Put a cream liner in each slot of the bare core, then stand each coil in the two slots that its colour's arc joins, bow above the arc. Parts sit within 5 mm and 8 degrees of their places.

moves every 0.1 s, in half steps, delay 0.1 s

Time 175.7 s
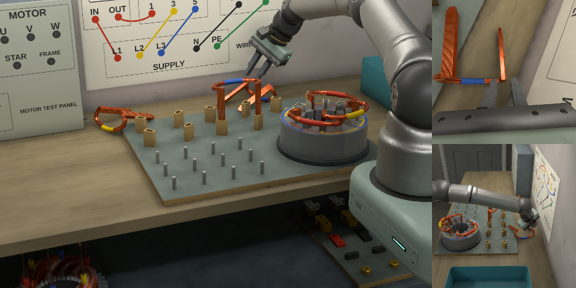C525 R519672722450586513432452556023e581601632

R484526503
R491516503
hold
hold
R500498500500498500477
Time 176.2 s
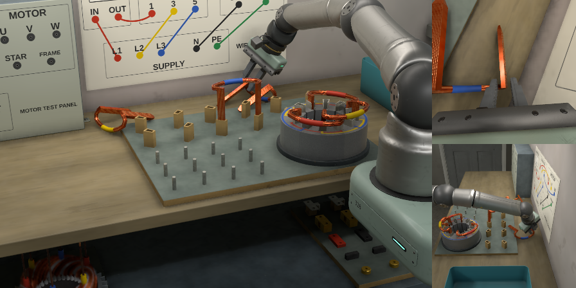C525 R516678723450586513432452556023e577607633

hold
hold
hold
R503498499
R521482494
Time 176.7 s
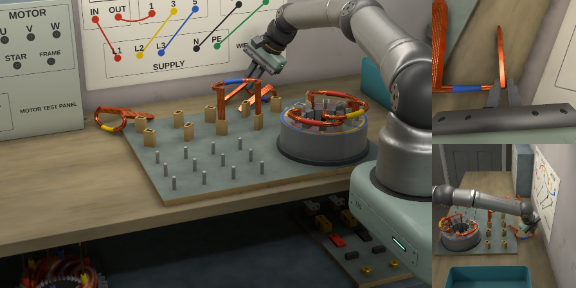C525 R516678723450586513432452555010e577608633

R544460489
R554432482504504493500
R549416472507506485500e553384473
R539406464511508480500
R535404463514510477500
